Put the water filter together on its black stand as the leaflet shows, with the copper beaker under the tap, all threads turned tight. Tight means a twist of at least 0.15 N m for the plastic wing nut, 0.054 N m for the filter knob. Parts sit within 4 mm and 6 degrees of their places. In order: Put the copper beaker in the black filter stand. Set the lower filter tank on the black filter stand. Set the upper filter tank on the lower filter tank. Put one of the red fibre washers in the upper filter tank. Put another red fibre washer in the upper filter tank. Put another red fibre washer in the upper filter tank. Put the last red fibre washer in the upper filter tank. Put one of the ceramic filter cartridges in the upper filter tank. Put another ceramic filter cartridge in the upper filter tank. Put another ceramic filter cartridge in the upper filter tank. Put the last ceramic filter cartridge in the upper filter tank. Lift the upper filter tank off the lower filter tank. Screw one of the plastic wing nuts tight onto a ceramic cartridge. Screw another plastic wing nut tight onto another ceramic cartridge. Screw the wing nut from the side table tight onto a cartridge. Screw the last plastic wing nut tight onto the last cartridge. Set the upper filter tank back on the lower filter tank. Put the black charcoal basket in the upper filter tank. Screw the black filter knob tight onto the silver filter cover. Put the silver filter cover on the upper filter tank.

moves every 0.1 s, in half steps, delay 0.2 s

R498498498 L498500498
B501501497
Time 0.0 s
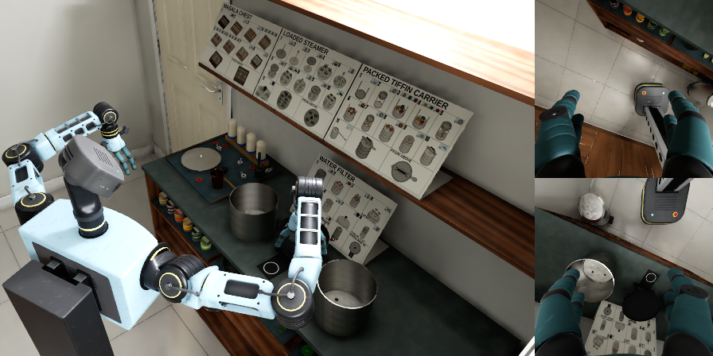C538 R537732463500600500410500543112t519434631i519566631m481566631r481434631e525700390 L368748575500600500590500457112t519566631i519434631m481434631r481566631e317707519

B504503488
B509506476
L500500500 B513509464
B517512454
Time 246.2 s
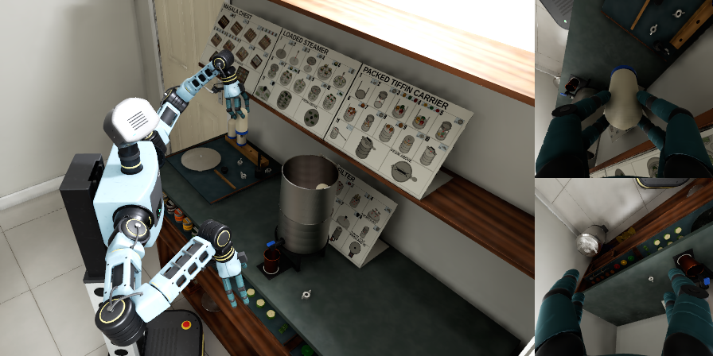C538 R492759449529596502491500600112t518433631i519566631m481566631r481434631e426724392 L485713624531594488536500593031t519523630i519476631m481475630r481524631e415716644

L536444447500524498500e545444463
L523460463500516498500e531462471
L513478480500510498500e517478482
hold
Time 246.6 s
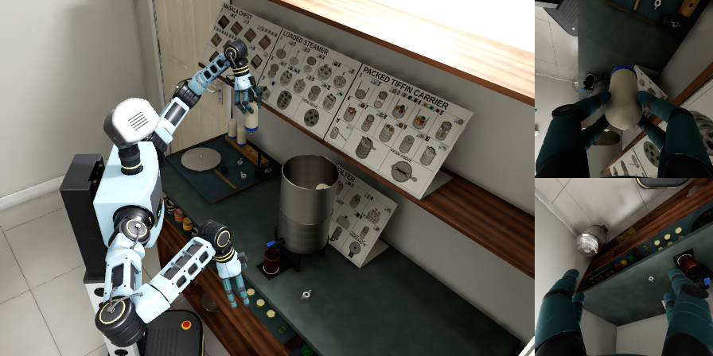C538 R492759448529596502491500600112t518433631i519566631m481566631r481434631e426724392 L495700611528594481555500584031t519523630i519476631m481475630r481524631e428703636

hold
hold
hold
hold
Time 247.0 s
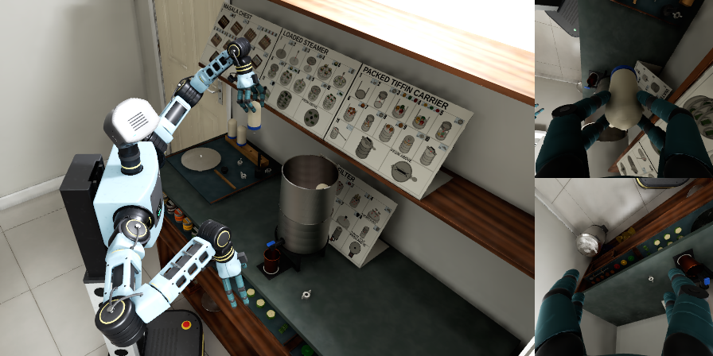C538 R492759448529596502491500600112t518433631i519566631m481566631r481434631e426724392 L497698609528594480559500581031t519523630i519476631m481475630r481524631e430701634

hold
L496498500
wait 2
R498494500 L496494500
R498480500e502484500 L496480500e502482500
R498462500e502464500 L496462500e502464498
R496446498e502448500 L496444500e502446498
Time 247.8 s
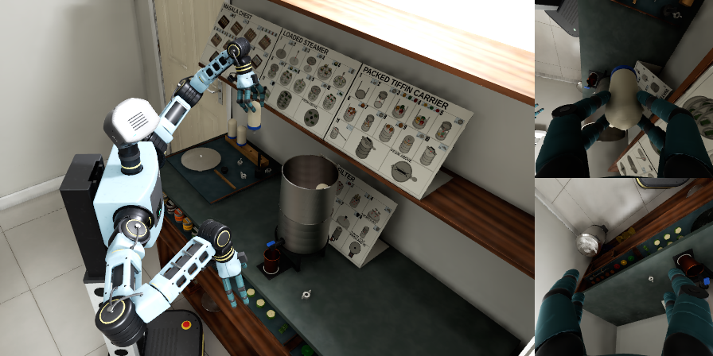C538 R492758449529596502491500600112t518433631i519566631m481566631r481434631e426724392 L497698609528594480559500581031t519523630i519476631m481475630r481524631e430701634

R496442498e502448500 L496440500e502442498
R496446500e502450500 L496444500e502446498
R498462500e502456500 L498460498e500458502
hold
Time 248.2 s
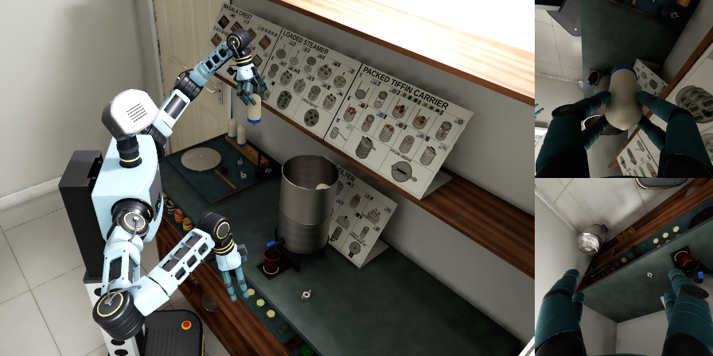C538 R492750448529596502491500600112t518433631i519566631m481566631r481434631e426717392 L497689609528594480558500581031t519523630i519476631m481475630r481524631e430694634

hold
L496498500
hold
hold
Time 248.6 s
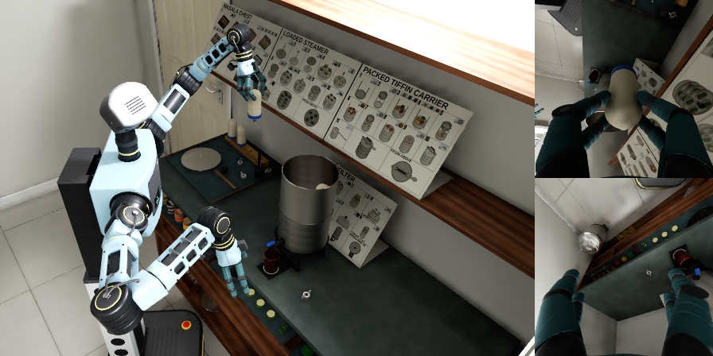C538 R492746448529596502491500600112t518433631i519566631m481566631r481434631e426712392 L497686609528594480559500581031t519523630i519476631m481475630r481524631e430688635

B500500497
B500500488
B501501473
B501502458
B501503445
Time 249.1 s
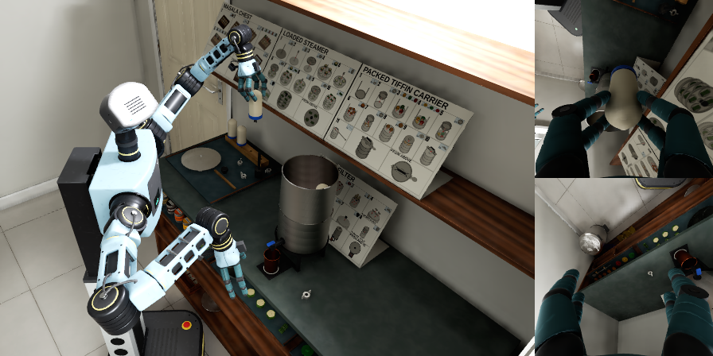C538 R491746447529596502493500600112t518433631i519566631m481566631r481434631e424712392 L499686607528594479560500580031t519523630i519476631m481475630r481524631e431688634

B502503435
B502503427
B502504424
B502504424
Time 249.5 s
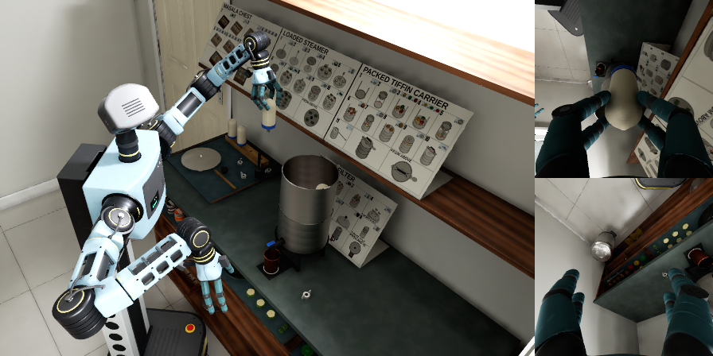C538 R478746432529596497509500600112t518433631i519566631m481566631r481434631e406712389 L513686589524594475572500569031t519523630i519476631m481475630r481524631e448688628

B502503427
B502503434
B501503443
B501502456
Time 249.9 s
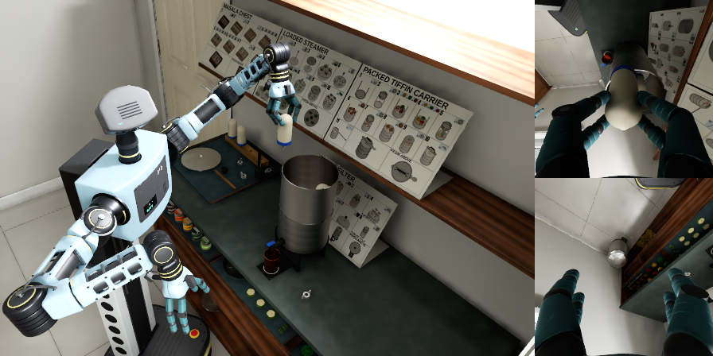C538 R459746417528596491530500595112t518433631i519566631m481566631r481434631e379712390 L526686563518594471586500552031t519523630i519476631m481475630r481524631e472688614

B501501470
B501500486
hold
hold
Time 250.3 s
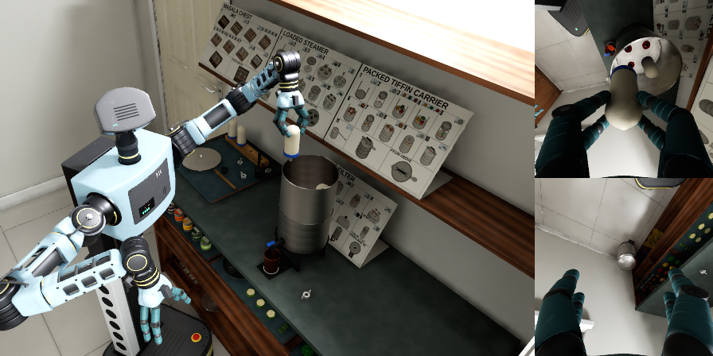C538 R447746410527596488541500591112t518433631i519566631m481566631r481434631e362712394 L530686547514594469591500542031t519523630i519476631m481475630r481524631e484688603

hold
hold
hold
hold
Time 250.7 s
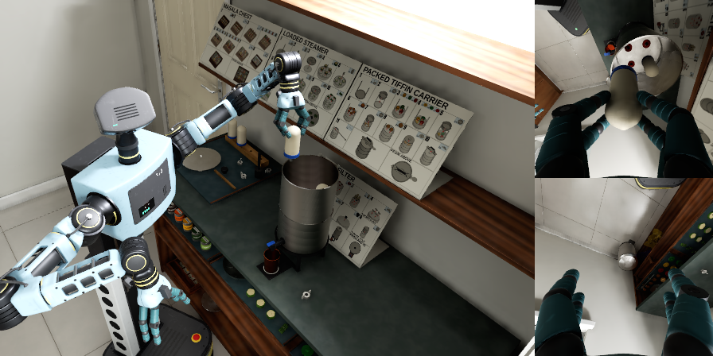C538 R447746410527596488541500591112t518433631i519566631m481566631r481434631e362712394 L531686547514594469591500542031t519523630i519476631m481475630r481524631e485688603

L504498492500504500500
L516500484500508500500e507488482
L535502467500516500500e513480464
L551504451500524500500e520476445
L564514438500530500500
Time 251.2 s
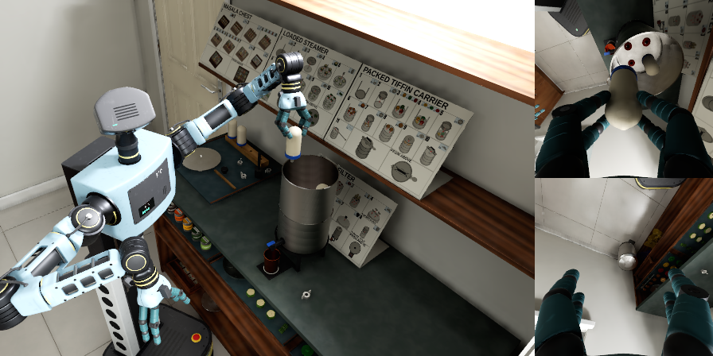C538 R447746410527596488541500591112t518433631i519566631m481566631r481434631e362712394 L532686546513594469592500539031t519523630i519476631m481475630r481524631e485688601

L568528434500532498500i501523491m501523491r501477491
L558552444498526498500
L541576461498520498500
L523596481
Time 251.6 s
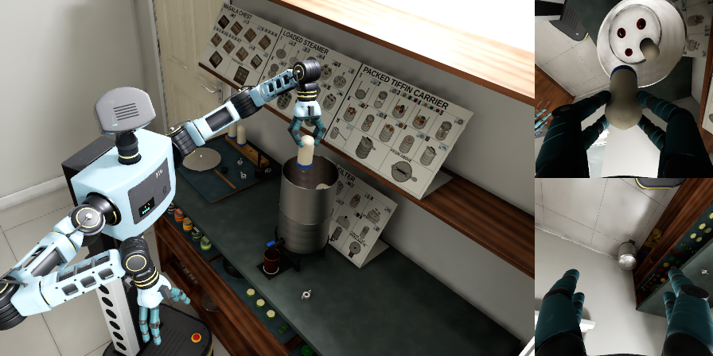C538 R447746410527596488541500591112t518433631i519566631m481566631r481434631e362712394 L543689535507594467597501523031t519523630i519476631m481475630r481524631e490684591

L508604494
L500600502
L496590502
L496566502
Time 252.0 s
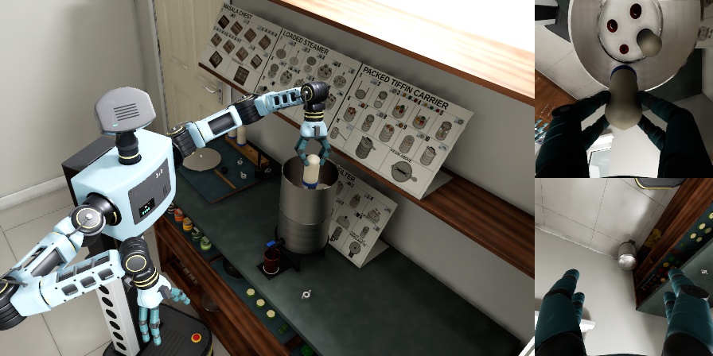C538 R447746410527596488541500591112t518433631i519566631m481566631r481434631e361711394 L548705531506594466599500516031t519523630i519476631m481476630r481524630e493691590

L496544500
L496522502
hold
hold
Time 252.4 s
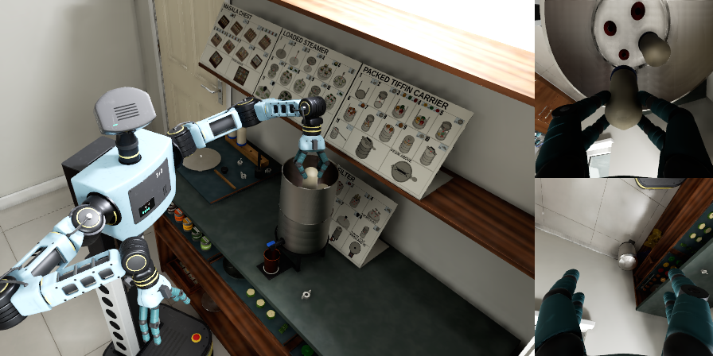C538 R447746410527596488541500591112t518433631i519566631m481566631r481434631e361711394 L548716531506594466599500517031t519523630i519476631m481476630r481524630e492697596

hold
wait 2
L498514500502500500500
L496532502i501523491m501523491r501477491
L496558504504500500500i501523492m501523492r501477492
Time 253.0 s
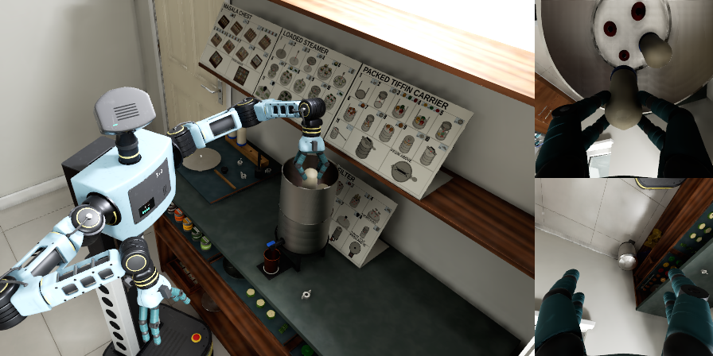C538 R447746410527596488541500591112t518433631i519566631m481566631r481434631e361711394 L547717532506594466599500517031t519523630i519476631m481476630r481524630e492698597

L496572506504500500500
L498574506
L498562504
L498544502
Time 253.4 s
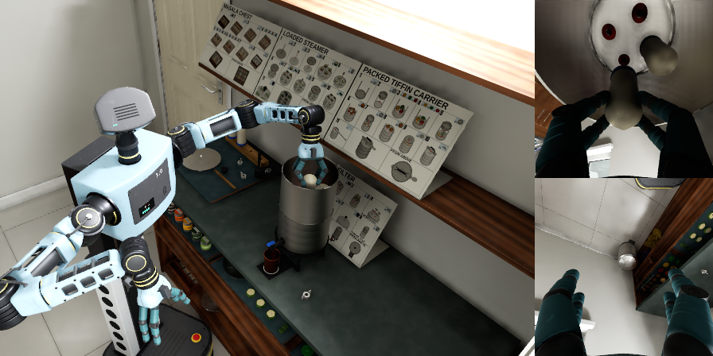C538 R447746410527596488541500591112t518433631i519566631m481566631r481434631e361711394 L547725532506594468599500517031t519523630i519476631m481476630r481524631e492701599

L496530502i501523491m501523491r501477491e498506506
L496514500i501523491m501523491r501477491e498498502
Li501523491m501523491r501477491
Li501523491m501523491r501477491
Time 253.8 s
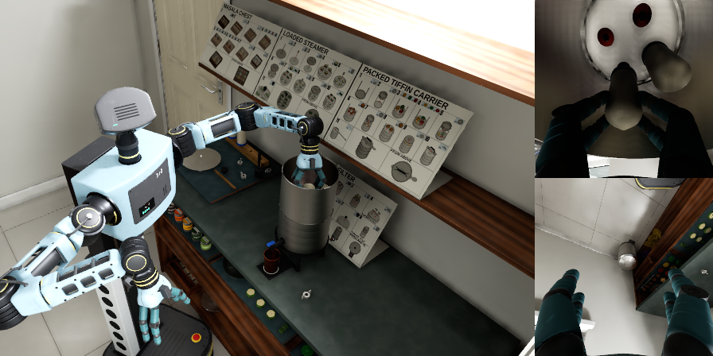C538 R447746410527596488541500591112t518433631i519566631m481566631r481434631e361711394 L547735532505595468599500517031t519523630i519476631m481476630r481524630e491704601

L498498502i501523492m501523492r501477492
Li501523492m501523492r501477492
Li501523491m501523491r501477491
L496500502i501523491m501523491r501477491
L496502504i501523491m501523491r501477491
L496506504i501523492m501523491r501477491
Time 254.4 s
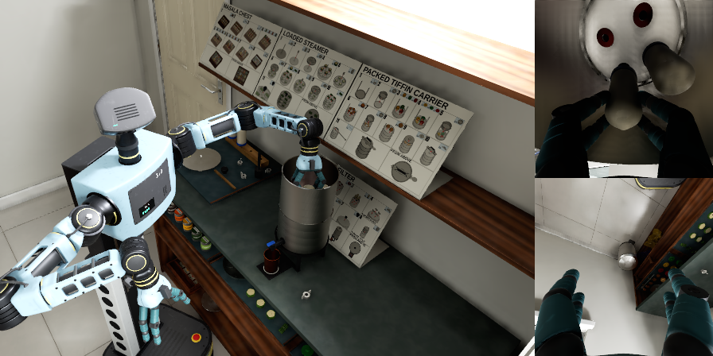C538 R447746410527596488541500591112t518433631i519566631m481566631r481434631e362712394 L547736532505595468599500517031t519523630i519476631m481476630r481524630e491703601

L498508504
L498510502
L498510502i501523491m501523491r501477491
L496510500i501523491m501523491r501477491
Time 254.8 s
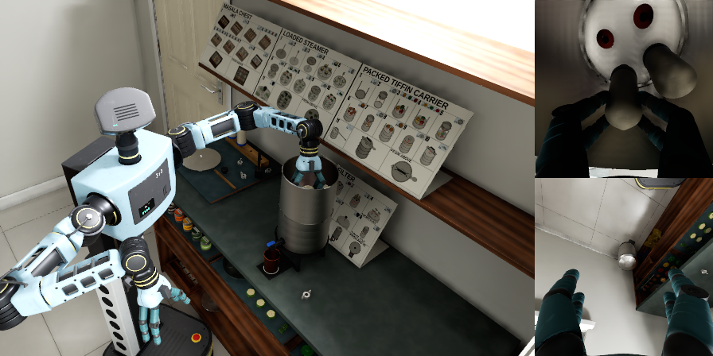C538 R447746410527596488541500591112t518433631i519566631m481566631r481434631e362712394 L547737533505595468599500517031t519523630i519476631m481476630r481524630e491704601

L496510500i501523492m501523491r501477491
L496510500i501523492m501523491r501477491
L498510502i501523492m501523491r501477491
L498512502i501523492m501523491r501477491
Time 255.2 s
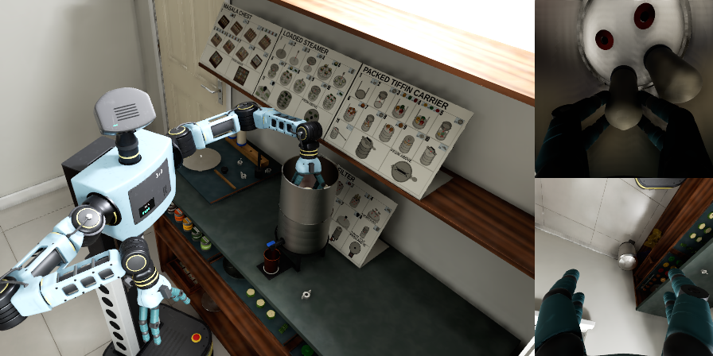C538 R447746410527596488541500591112t518433631i519566631m481566631r481434631e362712394 L547739532505595468599500517031t519523630i519476631m481476630r481524630e490705602

L498512502i501523492m501523491r501477491
L496512500i501523492m501523491r501477491
L496510500i501523492m501523491r501477491
L496510500i501523492m501523491r501477491
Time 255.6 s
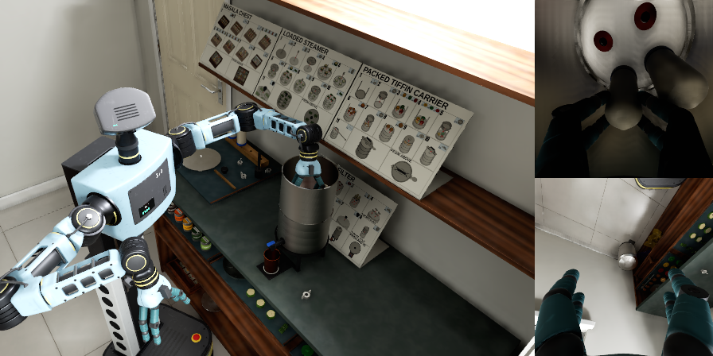C538 R447746410527596488541500591112t518433631i519566631m481566631r481434631e362712394 L547742533505595468599500517031t519523630i519476631m481476630r481524630e490705602

L498510502i501523492m501523491r501477491
L498510502i501523492m501523491r501477491
L498496502i501523492m501523491r501477491
Li501523492m501523491r501477491
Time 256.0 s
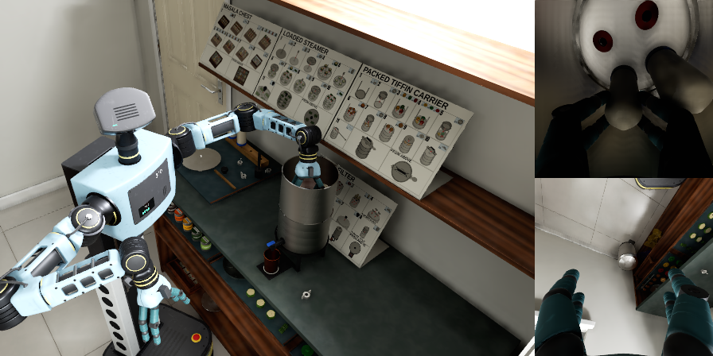C538 R447746410527596488541500591112t518433631i519566631m481566631r481434631e362712394 L547743532506595468599500517031t519523630i519476631m481476630r481524630e490706603

Li501523492m501523491r501477491
Li501523492m501523492r501477492
Li501523492m501523492r501477492
Li501523492m501523492r501477492
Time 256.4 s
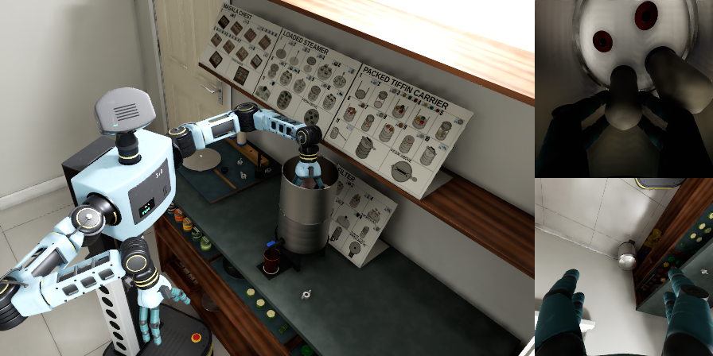C538 R447746410527596488541500591112t518433631i519566631m481566631r481434631e362712394 L547743532505595468599500517031t519523630i519476631m481476630r481524630e490706602

L498500502t500493498i501512497m501512497r501488497
Lt500499500i500499500m500500499r500500499
Lt500502500i500498500m500498500r500502500
Lt500504500i500496500m500496500r500504500
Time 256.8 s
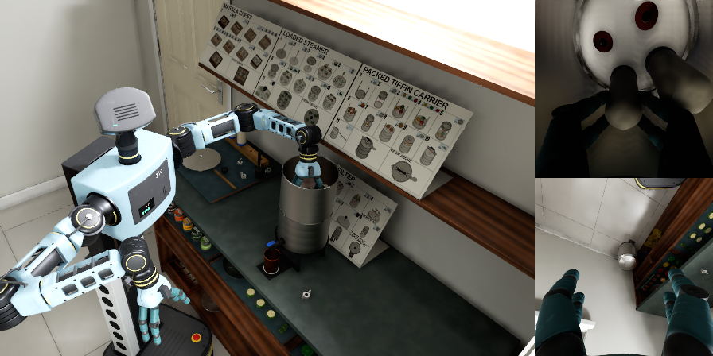C538 R447746410527596488541500591112t518433631i519566631m481566631r481434631e362712394 L547743532505595468599500517032t519524631i519475631m481475631r481524631e490706602

Lt500504500
hold
Lt500502500
Lm500501500
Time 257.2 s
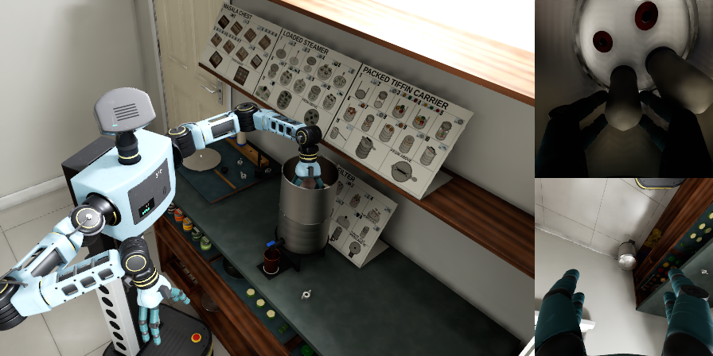C538 R447746410527596488541500591112t518433631i519566631m481566631r481434631e362712394 L547743532506595468599500517039t519527631i519472631m481471631r481528631e490706602

Lm500501500
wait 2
L498490502
L498480502
L498458500
L498436500
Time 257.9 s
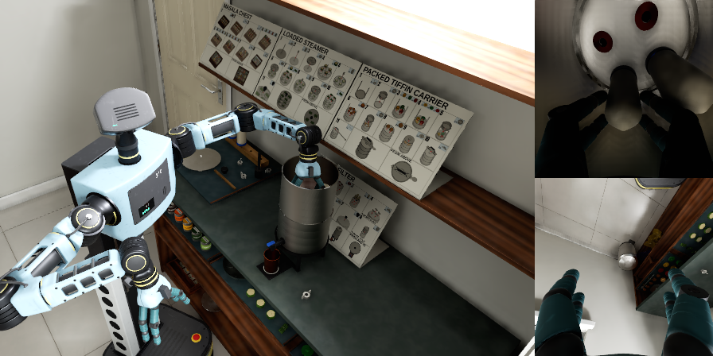C538 R447746410527596488541500591112t518433631i519566631m481566631r481434631e362712394 L547743532506595468599500517041t519528631i519471631m481472631r481528631e490706602

L494406500t500501500m500499500r500501500
L488386500500498500500i500499500
L470382495500490500500
L448396493502482500500m500499500r500501500
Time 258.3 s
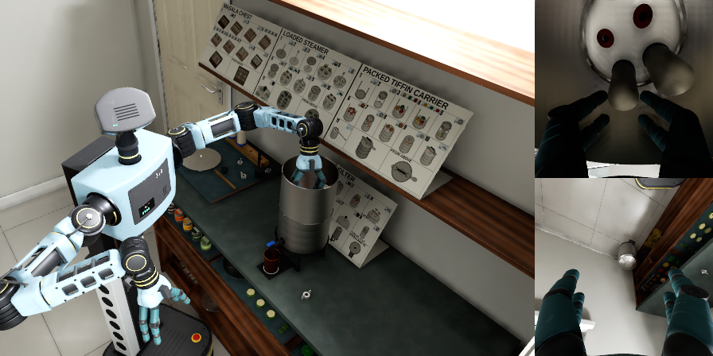C538 R447746410527596488541500591112t518433631i519566631m481566631r481434631e362712394 L547734532505595468599500517041t519529631i519471631m481472631r481528631e491703601

L416424492502472500500
L392450499502462500500
L375472516500454502500
L373488540500450502500e450504569
